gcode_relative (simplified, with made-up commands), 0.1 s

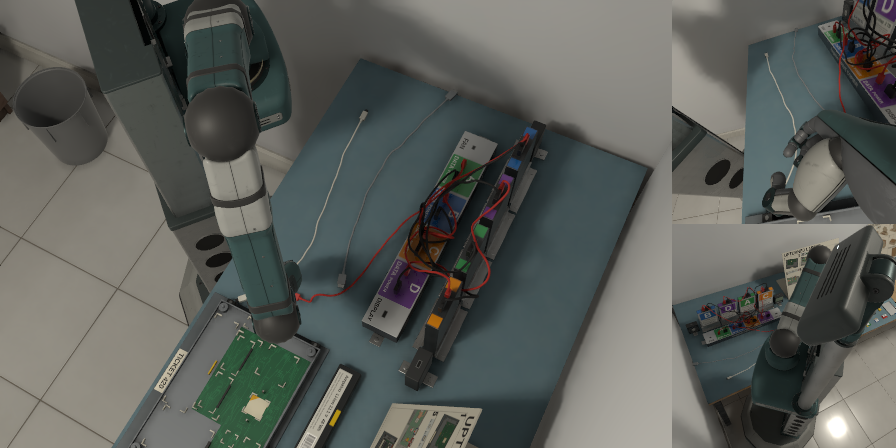R -26 -295 116, -51 59 -63, 86 26 -44, 13, tips 17 27 107, 18 67 107, 6 44 74. Base. Camera 2 -902 1431, 10 44 -89, 93 -36 -7

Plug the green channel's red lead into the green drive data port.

G91 G1 X4.8 Y-7.1 Z-6.6 A2.1 B-1.9 C2.7 S12.8
